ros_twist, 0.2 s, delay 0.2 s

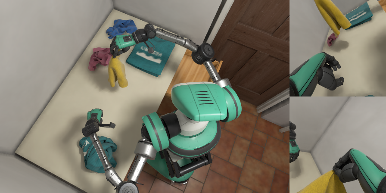R 483 251 1240, 2 58 -82, 6 82 58, 0, tips 14 45 121, 22 47 125, 3 47 125, -13 47 122, -28 49 109. L 261 444 1000, -1 1 -100, -96 29 1, 28, tips 15 -25 124, 21 -68 125, 4 -69 125, -13 -68 122, -27 -71 109. Base. Camera -114 343 2187, 32 -15 -93, -38 -93 2

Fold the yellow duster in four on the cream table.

right_twist: {linear: {x: 0.017, y: -0.035, z: 0.000}, angular: {x: 0.00, y: 0.00, z: -0.07}}
right_gripper: {position: 0.001}
right_thumb: {thumb_x: 0.000, thumb_y: 0.000, thumb_z: 0.000}
right_index: {index_x: 0.000, index_y: 0.000, index_z: 0.000}
right_middle: {middle_x: 0.000, middle_y: 0.000, middle_z: 0.000}
right_ring: {ring_x: 0.000, ring_y: 0.000, ring_z: 0.000}
right_little: {little_x: 0.000, little_y: 0.000, little_z: 0.000}
left_twist: {linear: {x: 0.000, y: 0.000, z: 0.000}, angular: {x: 0.00, y: 0.00, z: 0.00}}
left_gripper: {position: 0.028}
left_thumb: {thumb_x: 0.000, thumb_y: 0.000, thumb_z: 0.000}
left_index: {index_x: 0.000, index_y: 0.000, index_z: 0.000}
left_middle: {middle_x: 0.000, middle_y: 0.000, middle_z: 0.000}
left_ring: {ring_x: 0.000, ring_y: 0.000, ring_z: 0.000}
left_little: {little_x: 0.000, little_y: 0.000, little_z: 0.000}
cmd_vel: {linear: {x: 0.003, y: -0.001}, angular: {z: 0.07}}
